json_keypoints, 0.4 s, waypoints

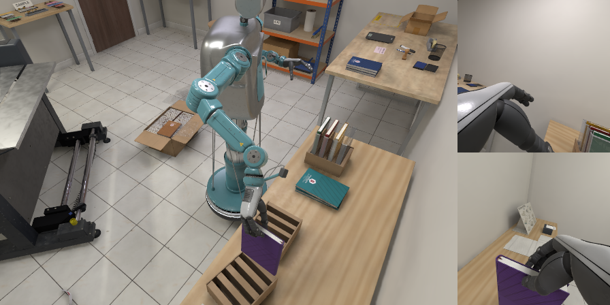R 229 -850 333, 43 -26 -87, -48 -88 2, 11, tips 15 33 124, 24 59 126, 7 59 125. L 336 207 292, 47 -78 -41, -88 -35 -33, 96, tips 15 12 123, 21 -106 124, 4 -106 125. Base. Camera 233 -1302 1093, -16 70 -70, 98 20 -2
{"right": {"points": [177.7, -819.7, 436.9, 236.8, -836.8, 332.8, 221.8, -864.1, 333.4], "thumb": [15.0, 32.7, 124.5], "index": [24.1, 58.8, 125.6], "middle": [6.5, 58.8, 125.4]}, "left": {"points": [279.4, 300.7, 341.8, 285.1, 186.4, 273.4, 386.6, 227.4, 311.6], "thumb": [15.2, 11.9, 123.1], "index": [21.2, -105.6, 124.3], "middle": [4.1, -106.2, 125.3]}, "base": [0.0, 0.0, 0.000]}

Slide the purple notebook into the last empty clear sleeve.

{"right": {"points": [265.9, -717.0, 464.0, 322.5, -722.5, 357.9, 319.3, -742.5, 359.1], "thumb": [18.0, 57.6, 114.9], "index": [21.9, 47.1, 121.4], "middle": [5.4, 45.8, 119.2]}, "left": {"points": [279.4, 301.1, 341.8, 285.0, 186.7, 273.5, 386.6, 227.8, 311.6]}}
